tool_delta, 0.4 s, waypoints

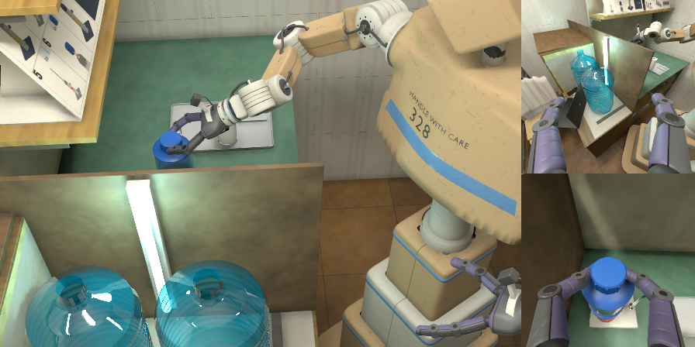R -239 1139 1122, -85 52 -2, -3 0 100, 44, tips 0 -30 146, 0 31 146. L 271 985 599, -78 41 48, 52 -1 85, 126, tips 0 75 146, 0 -74 147. Base. Camera 1463, -2 75 66, 100 3 0

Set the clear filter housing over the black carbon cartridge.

R432501543501501499485t500533486i500454477 L500500500500500500500 B500500500
